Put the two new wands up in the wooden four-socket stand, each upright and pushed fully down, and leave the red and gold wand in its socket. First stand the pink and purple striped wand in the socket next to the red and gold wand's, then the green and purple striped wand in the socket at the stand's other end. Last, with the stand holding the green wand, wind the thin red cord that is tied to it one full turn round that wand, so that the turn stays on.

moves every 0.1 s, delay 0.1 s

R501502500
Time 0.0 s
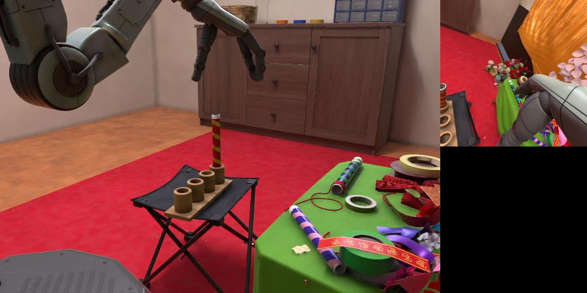C518 R504523461500600500598500519115t519487648i527625649m505626650r484626645e436516395

R503504495t500503501i500496501m500496500r500496500
R508508487t500507501i500493501m500493500r500493500
R515513476t500510501i500490501m500490500r500490500
R521518465t500511500i500490500m500489500r500490500
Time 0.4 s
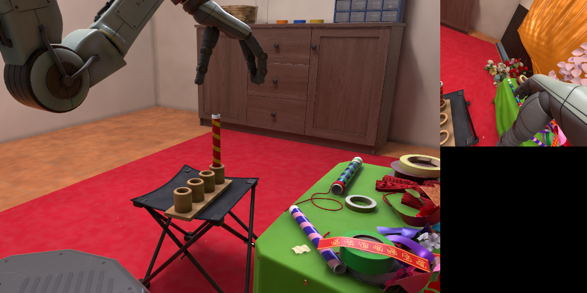C518 R509526453500600500598500519101t520496649i527616650m505617650r484617645e434517391

R524521460t500511500i500490500m500489500r500489500
R523521459t500511500i500490500m500489500r500489500
R522521459t500511500i500490500m500489500r500489500
R522521460t500511500i500490500m500489500r500489500
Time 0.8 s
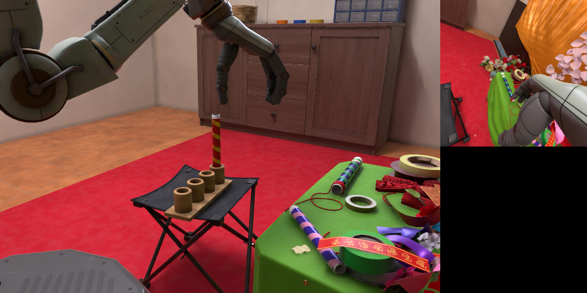C518 R519535434499600501598501519074t520509649i527603650m505603650r484604645e429518383

R522521460499501499500t500511500i500490500m500489500r500489500
R522520461t500510500i500490500m500489500r500489500
R522520462t500509500i500495500m500495500r500495500
R521520462t500502500i500495500m500495500r500495500
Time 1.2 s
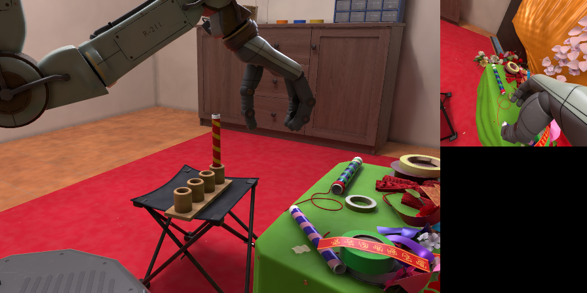C518 R529544416500600501598500518052t520521649i527593650m505592650r484593645e425518380

R521520461499501499500t500502500i500496500m500497500r500497500
R523521460t500499500i500498500m500499500r500497500
R521518465t500508499i500495499m500498500
R515513474t500501500i500499500m500499500
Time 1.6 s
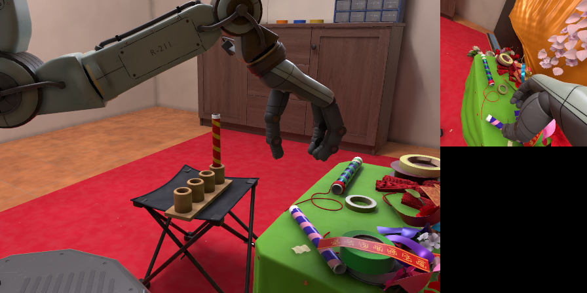C518 R538551401500600501598500517048t520522649i527589650m505590650r484590646e427518380

R509508485t500502500i500498500
Ri500501500
hold
hold
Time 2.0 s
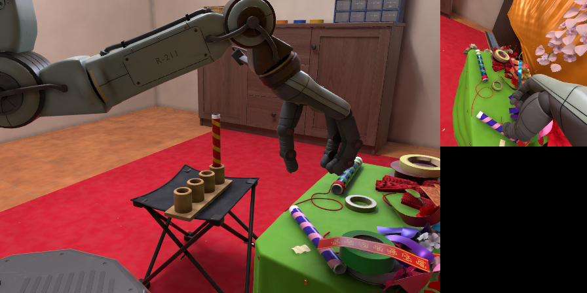C518 R540553396500600500598500517046t519524649i527588650m505589650r484590646e428518380

hold
hold
R501503502
hold
hold
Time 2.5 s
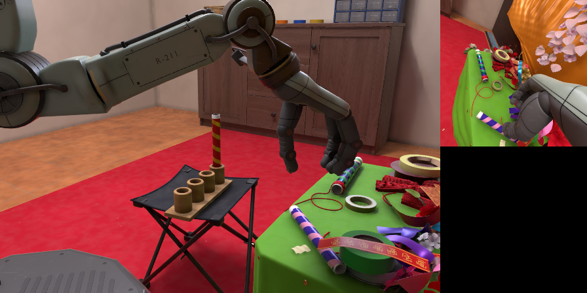C518 R540553397500600500598500517046t519524649i527588650m505589650r484590646e428518380

hold
R500505501
R500512501e500509500
R501519501e501518500
R501524501e501522500
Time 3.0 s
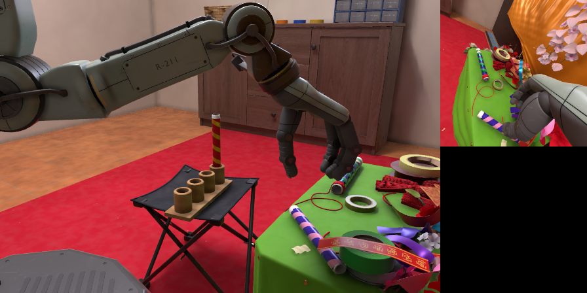C518 R540559397500600500598500517046t519524649i527588650m505589650r484590646e428522380

R501523501e500521500
R500520501e501520500
R500513501e501515500
hold
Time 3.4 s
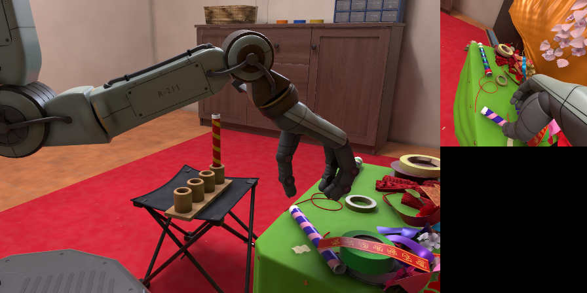C518 R540566397500600500598500517046t519524649i527588650m505589650r484590646e428530380

hold
hold
hold
R500509501
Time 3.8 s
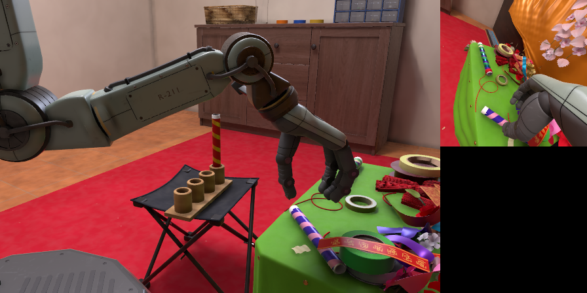C518 R540566397500600500598500517046t519524649i527588650m505589650r484590646e428530380

R501516501
R501525501
R501530502
R501529502
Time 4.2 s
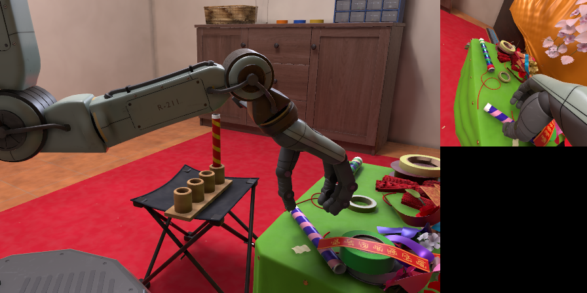C518 R540577397500600500598500517046t519524649i527588650m505589650r484590646e427531380

R501524501500500500500
R500517500
R500511500
R500506501
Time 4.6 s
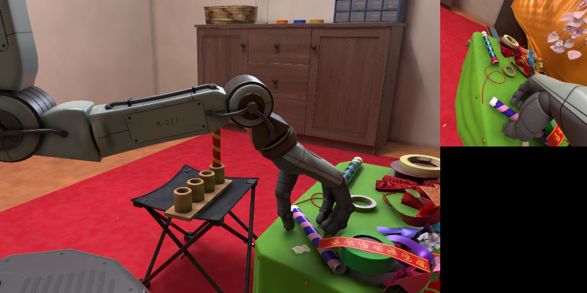C518 R540582397500600500598500517046t519524649i527588650m505589650r484590646e426530380

hold
hold
Rt500504500i500497500m500497500r500496500
Rt500505500i500496500m500495500r500495500
Ri500495500m500495500r500495500
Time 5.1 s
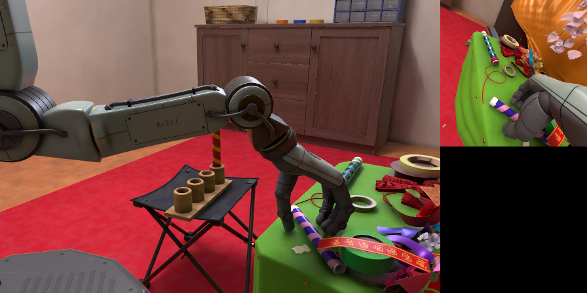C518 R540582397500600500598500517042t519524649i527586650m505585650r484586645e426531380

Rt500506500i500495500m500495500r500495500
Ri500495500m500495500r500495500
Rt500506500i500495500m500495500r500495500
Rt500507500i500495500m500495500r500495500
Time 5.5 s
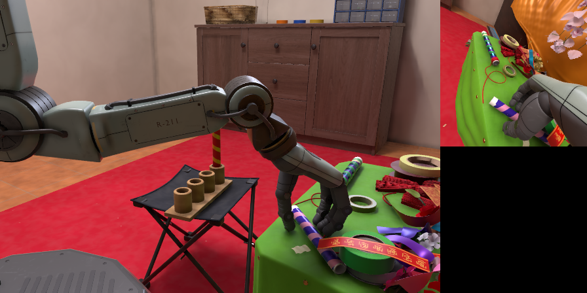C518 R540582397500600500598500517034t519527649i527580650m505579650r484580645e426531380

Rt500507499i500495500m500495500r500495500
Rt500508499i500495500m500495500r500495500
Rt500508499i500495500m500495500r500495500
Ri500495500m500495500r500495500
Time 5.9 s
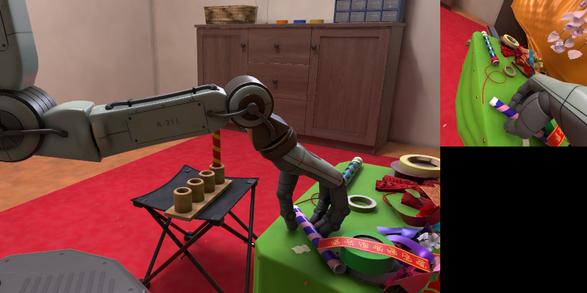C518 R541582397500600500598500517021t519534649i527575650m505573650r484574646e426531380

Rt500505500i500494500m500495500r500495500
Rt500504500i500494500m500495500r500495500
Rt500499500i500493500m500500499r500495500
Rt500499500r500497500
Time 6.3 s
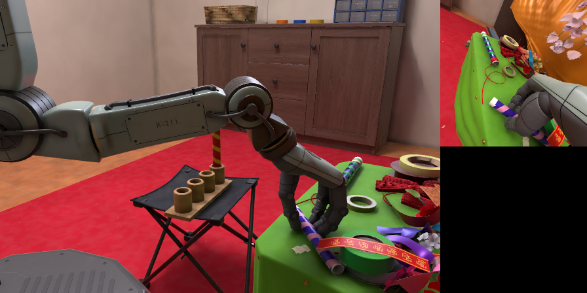C518 R541582397501600500598499517017t519534649i527570651m505571650r484568646e426531380

Rt501509498i500495498m500497499
Rt502518496i500492497m500495499r500498499
Rt502523493i500489495m500493498r500497499
hold
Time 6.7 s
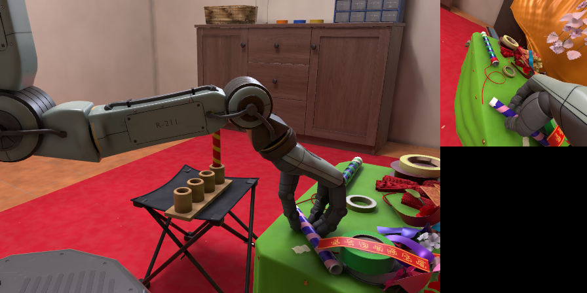C518 R540582397501600500598499517014t519536649i527570651m505569650r484568646e426531380

Ri499488496m500494498
Ri499488496
Rt501520494m501493498
hold
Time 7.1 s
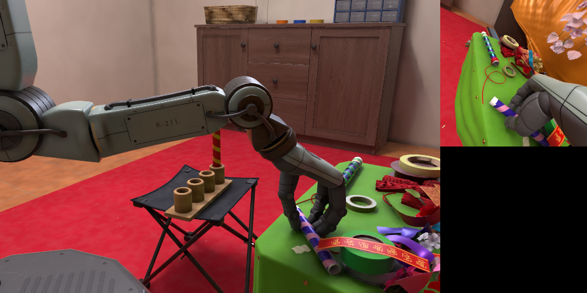C518 R540582397501600500598499517013t520536649i527569650m506569650r484567646e426531380

R500503500
R500500501
R499497506
R498494516
R496492526
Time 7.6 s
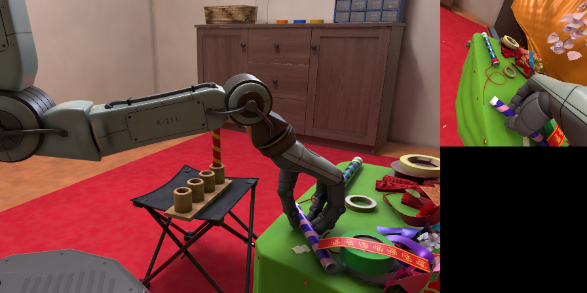C518 R540580400500600500598500517014t520536649i527570650m506569650r484567646e426531380

R495491532
R495487534501500500500
R494481534503499501500
R493479533507498502500
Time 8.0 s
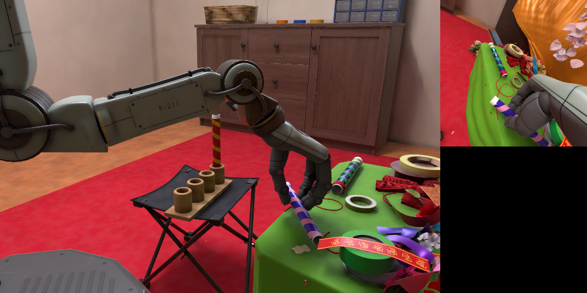C518 R537572417500600503598500518014t520537649i527570650m506569650r484566646e427531380

R491484531512497503500
R490490530515497503500
R490493529517496503500m500493496r500498499
R490494529517496504500
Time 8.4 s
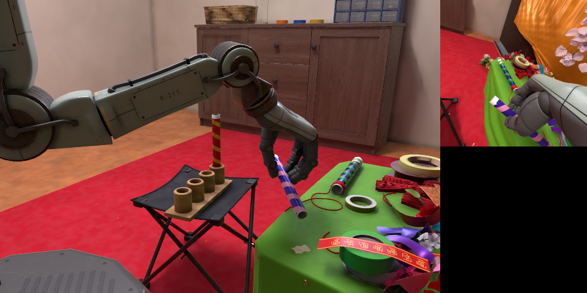C518 R532567429495597522597499523014t520536649i527570650m506569650r484566646e427531380

R490494529517496504500
R490494530518495503500
R490493530518495503500
R491494531517495504500
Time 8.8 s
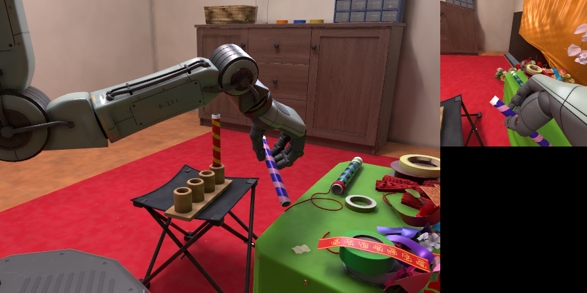C518 R527563443488588546596498529013t520536649i527570650m505569650r483566645e426531380

R491497532517494504500
R492500533518494503500
R492503535518494503500
R492505535517494503500
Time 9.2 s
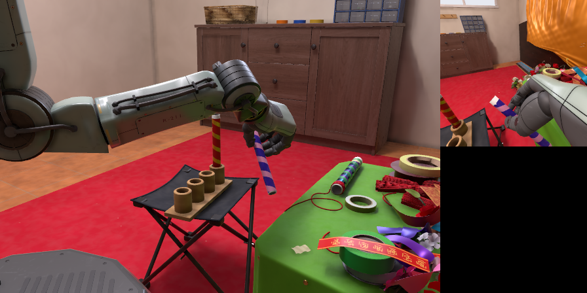C518 R523561459478572565593494537013t520536649i527570650m505569650r483566645e427530381

R490506535517495504500t500520494m500493497
R488506535517496504500
R486505534517496505500
R484504533517496506500
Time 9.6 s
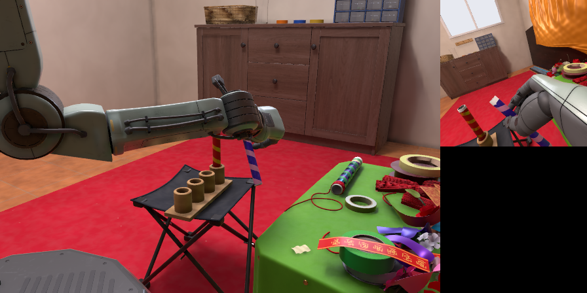C518 R516562477467549581590490543013t520536649i527570650m505569650r483566645e430530382

R482503532517497506500
R479502530516498507500
R476501527515498509500
R474500525515497510500
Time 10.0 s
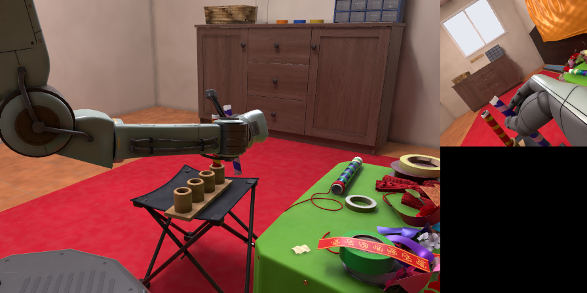C518 R505560490459524588589490544013t520536649i527570650m505569650r483566645e432530384

R471498523515497510500
R473500519513498510500
R478507515510498508500t499520494m501492496
R486512510506498505500
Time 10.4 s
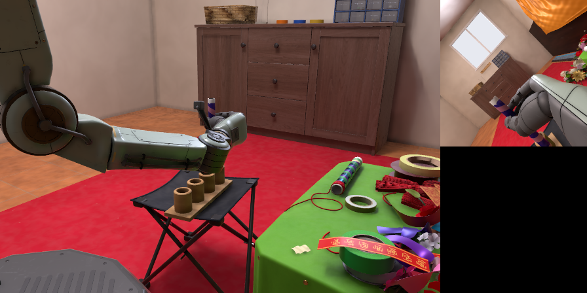C518 R495559497455504589589493546013t519536649i527570650m505569650r483566645e432530385

R494514505503499503500
R499512501
hold
R501503500
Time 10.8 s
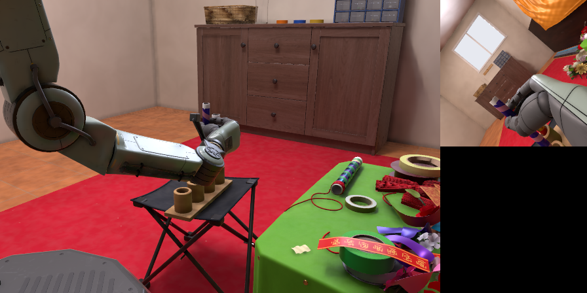C518 R492563498454501589589494546013t519536649i527570650m505569650r483566645e434530387

hold
hold
hold
hold
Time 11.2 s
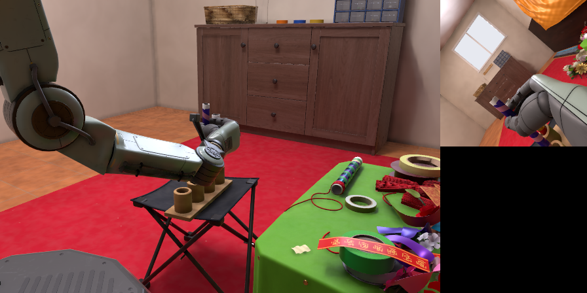C518 R492563498454501589589494546013t519536649i527570650m505569650r483566645e434530387

R502503499
hold
hold
hold
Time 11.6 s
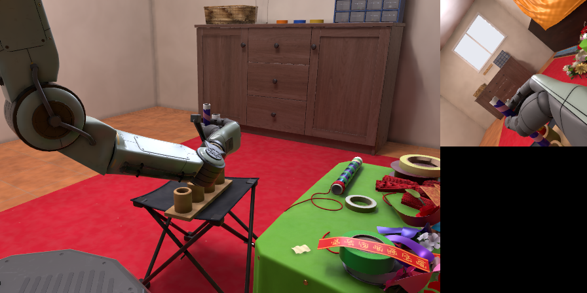C518 R493563498454500589589494546013t519536649i527570650m505569650r483566645e434530387

R500505501499500499500
R500509501498500498500
R500512502
R500515502498500499500
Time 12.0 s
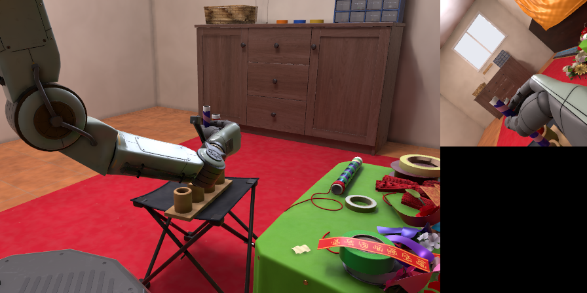C518 R493567498454503589588493546013t519536649i527570650m505569650r483566645e435530388

R500519501
R500521501
R500523501
R500526501
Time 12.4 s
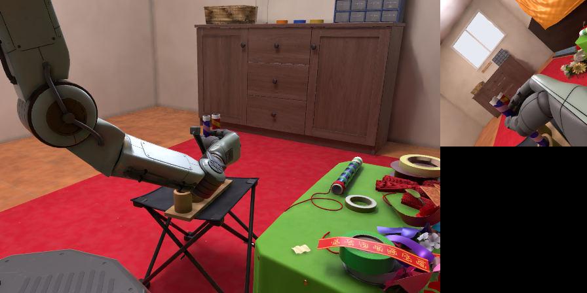C518 R493575498454504589588493546013t519536649i527570650m505569650r483566645e439529391

R501522501
R501517500
R501512500
R501508501
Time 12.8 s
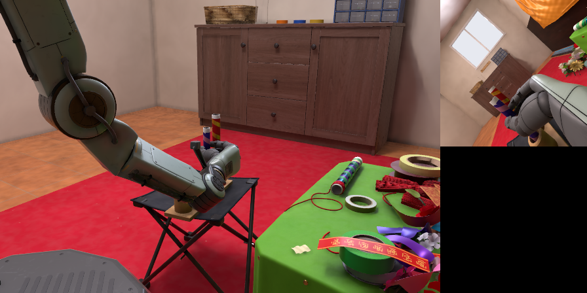C518 R493581498454504589588493546013t519536649i527570650m505569650r483566645e445527395

hold
Rt498515496i500491497m500494497r501500500
Rt499505499i500497499m500498499r501500500
Rt500499500i500501500m500501500r500501500
hold
Ri500501500m500501500r499501500
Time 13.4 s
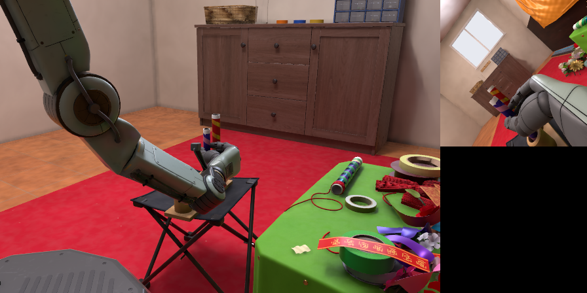C518 R493581498454504589588493546017t520534649i527571651m505570650r484567645e445527396

Rt499500500i500501500m500501500r500502500
Rt499497500i500503500m500503500r500504500
Rt499494499i500508499m500509499r500509500
Rt500491500i500511500m500512500r500513500
Rt500491500i500512500m500513500r500514500
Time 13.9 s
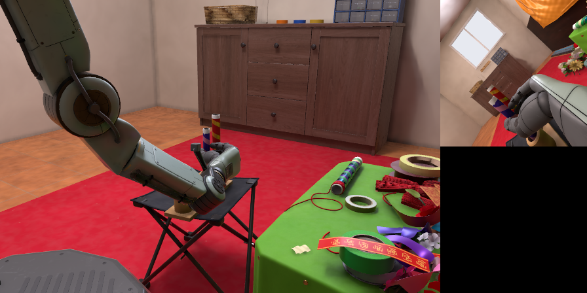C518 R493582498454504589588493546026t519531649i527576650m505576649r484573645e445527396

Rt500493500i500509500m500510500r500511500
Rt500497500r500508500
Rt501500500m500502500
hold
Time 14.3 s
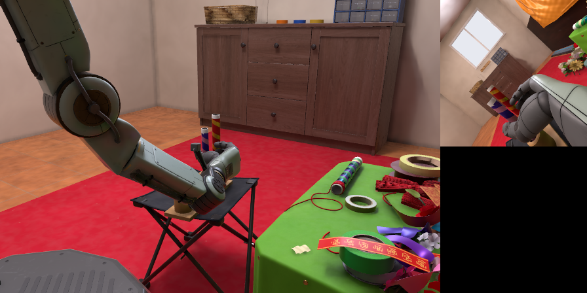C518 R493582498454504589588493546045t519523649i527587650m505588649r484587645e445527396

Rt500502500
Rt500501500
hold
hold
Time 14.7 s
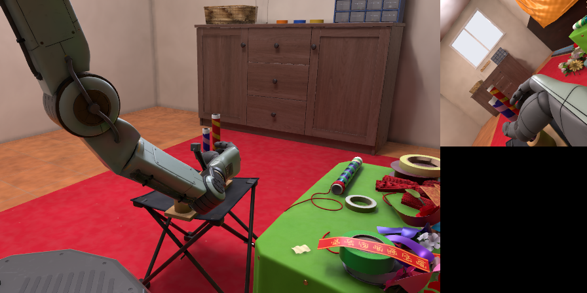C518 R493582498454504589588493546044t520524649i527588650m505588650r484588645e445527396

hold
hold
R500503501
hold
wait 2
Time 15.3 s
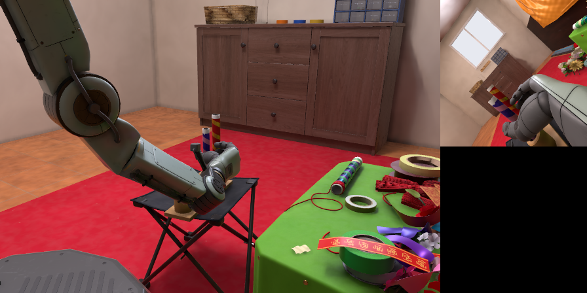C518 R493582498454504589588493546044t520524649i527588650m505588650r484588645e445527396

R503500495
R508497488t500498500i500502500m500502500r500502500
R515495482498500501500t500496500i500504500m500504500r500504500
R523493479496501502500
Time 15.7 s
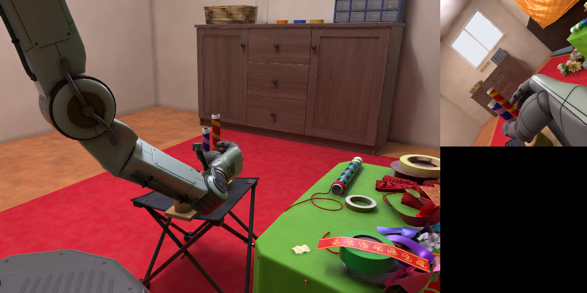C518 R496580493454505589588494546047t519523649i527589650m505589650r484590645e443528392

R534495481492502504500
R542499484488503506500
R547500487485504506500
R545500488484504506500
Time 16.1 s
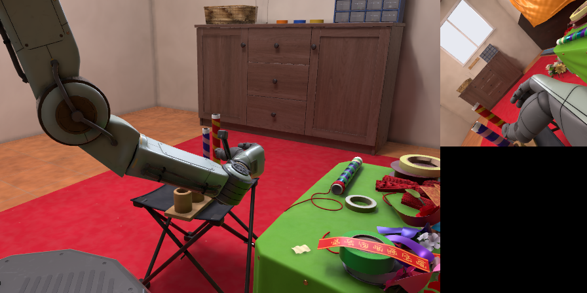C518 R514578485457516589590509542052t519521649i527592650m505592650r484592645e445528389

R541498488484505504500
R537497489483506502500
R535496489483507500500
R532495490483508499500
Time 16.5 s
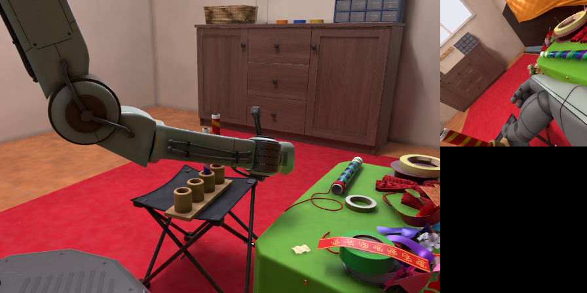C518 R533577479465539585593523528052t519521649i527592650m505592650r484592645e449527389

R532495490483508498500
R534495490483507498500
R534494491483506498500
R533495493482506497500
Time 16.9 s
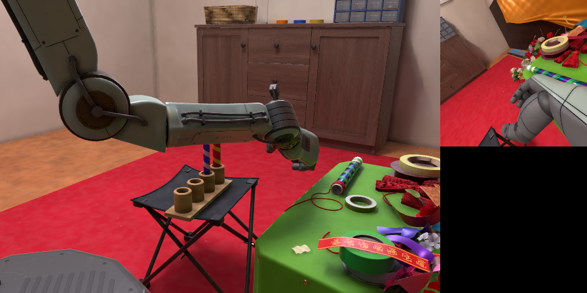C518 R548574474475560576596525512052t519521649i527592650m505592650r484592645e453526392

R532495493482506497500
R530495493482505498500
R529496492482505499500
R528497492482506499500
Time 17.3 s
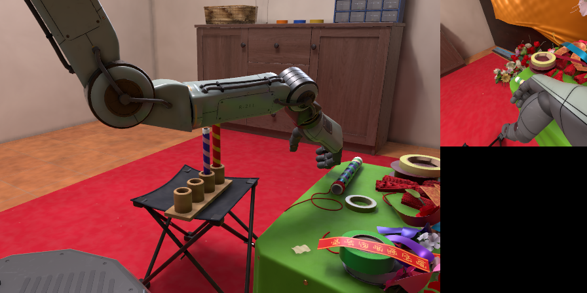C518 R561572470482577561597524499052t519521649i527592650m505592650r484592645e463522397

R525497492482506499500
R522497491483506500500
R519497490483507501500
R515496490483507501500
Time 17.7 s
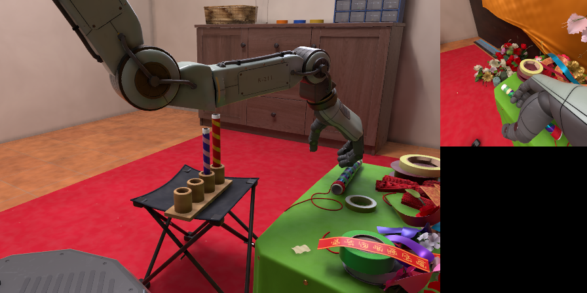C518 R571570464487590541596521483052t519521649i527592650m505592650r484592645e472516404

R512495489483508500500
R510494488484509499500
R507494489485510499500
R504494489486510498500
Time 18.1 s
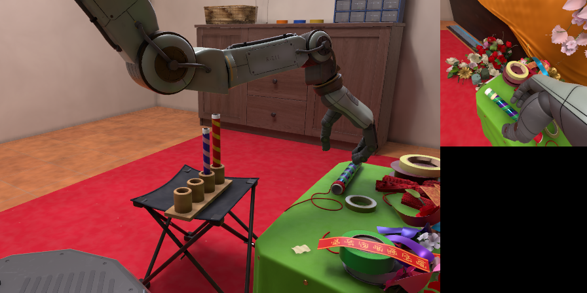C518 R576566457494598518592513463052t519521649i527592650m505592650r484592645e476511410

R502494489486510497500
R501496489487511497500
R500505492490509498500
R499516495493506499500
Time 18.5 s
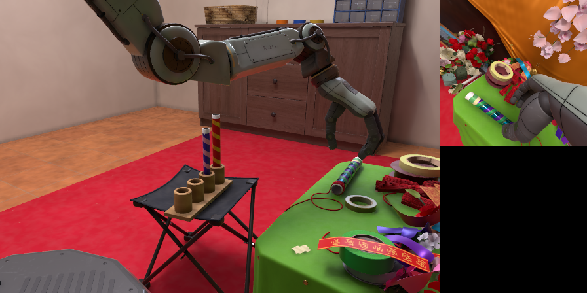C518 R577566451499600502586502449052t519521649i527592650m505592650r484592645e477508415

R500520498
R501519500
R501513500499500500500
hold
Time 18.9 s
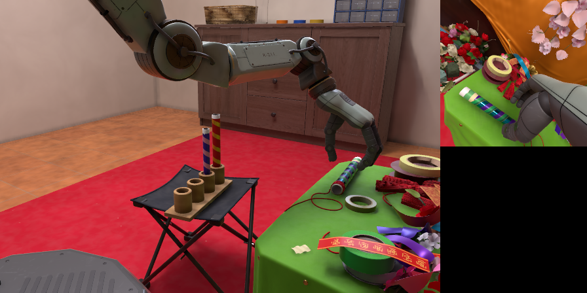C518 R577572451500600500585500447052t519521649i527592650m505592650r484592645e478507416

R500502501
hold
R500504501
R501509501
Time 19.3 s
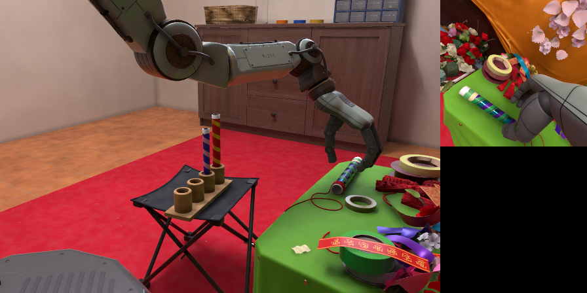C518 R576572451500600500585500447052t519521649i527592650m505592650r484592645e478507416

R501515501
R501520501
R501523502
R501519501
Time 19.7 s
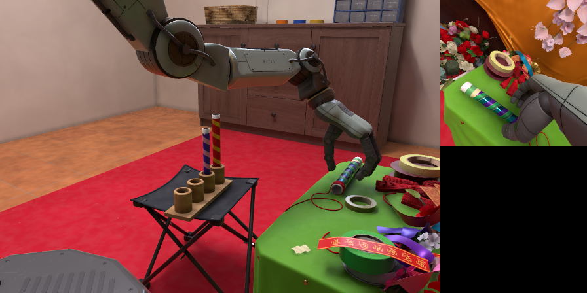C518 R576580451499600500585500447052t519521649i527592650m505592650r484592645e479506417

R501512501
R501506501
hold
hold
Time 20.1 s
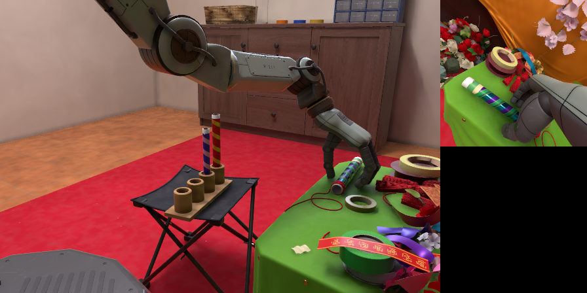C518 R577582451500600500585500447052t519521649i527592650m505592650r484592645e480506418

Rt500505500i500496500m500497500r500497500
Rt500506500i500495500m500495500r500495500
Rt500506500i500495500
Rt500504500i500494500m500495500r500495500
Rt500504500i500494500m500495500r500495500
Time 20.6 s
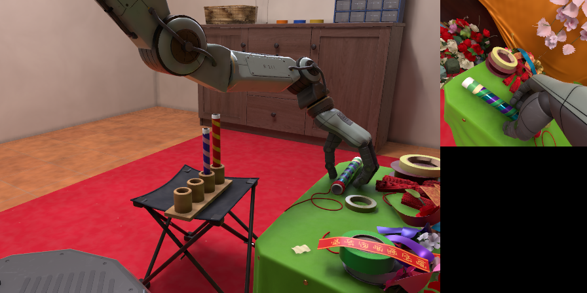C518 R577582451500600500585500447038t520527649i527584650m505585650r484586645e480506418

Rt500504500i500494500r500495500
Rt500504500i500494500m500495500r500495500
Rt500504500i500494500m500496500r500495500
Rt500504500i500494500m500495500r500495500
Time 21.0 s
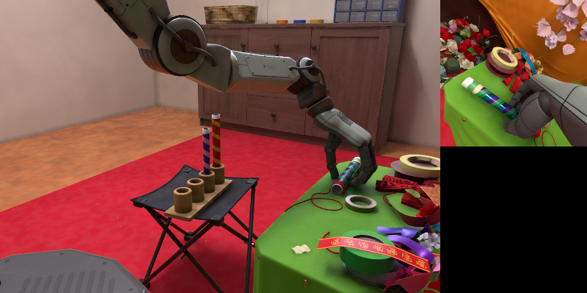C518 R577582451500600500585500447029t520531649i527578650m505580650r484581645e480506418

Rt500504500i500494500m500495500r500495500
Rt500505500i500494500m500495500r500495500
Rt499500500i500499500m500495500r500495500
Rm500495500r500495500
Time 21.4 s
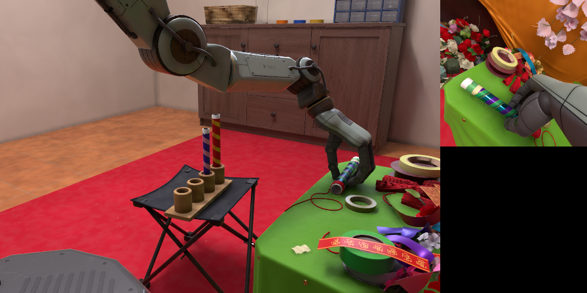C518 R577582451500600500585500447022t519533649i527574651m505574650r484574645e480506418

Ri500500499m500498500r500495500
Rt501514497i500491498m500499499r500499500
Rt502525493i500486496m500497498r500498499
Rt503532489i499482494m500494497r501496499
